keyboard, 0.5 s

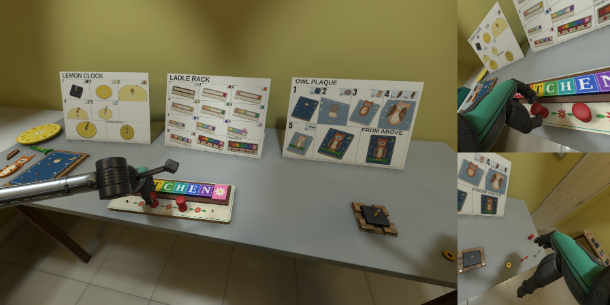R 474 225 183, 0 100 -1, 84 1 54, 96, tips 15 -12 123, 21 106 124, 4 106 125, -13 107 122, -28 104 102. L -240 436 344, -1 100 4, 36 4 -93, 31, tips 15 -25 124, 23 -70 125, 7 -70 125, -10 -40 65, -21 -39 59. Base. Head 11 32. Camera 495, -2 63 77, 100 3 0

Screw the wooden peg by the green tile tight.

L> r1 s1 i1 q14 x26 thumb 3 -29 -9 index -1 12 -4 middle -1 11 -5 ring 0 0 -2 little 1 0 -3
